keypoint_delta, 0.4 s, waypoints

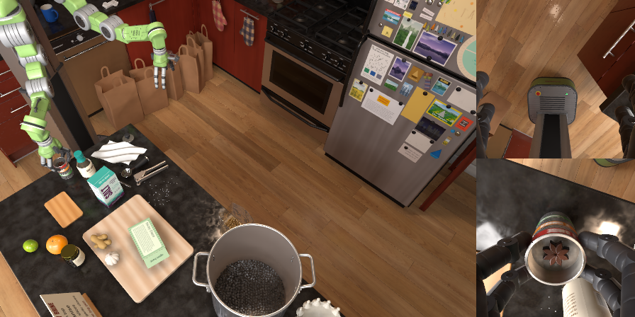R -786 1233 904, 0 100 0, 44 0 90, 44, tips 20 -30 146, 18 30 146, -18 29 146, -18 -30 146. L -350 1103 1359, 0 100 0, -19 0 -98, 126, tips 18 74 147, 18 -74 147, -18 -74 147, -18 74 147. Base. Camera 1324, 2 79 61, 100 -2 0

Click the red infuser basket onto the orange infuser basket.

R499501500495500489507500513t499492500i500508500m500509500r500492500 L500500500 B500500500
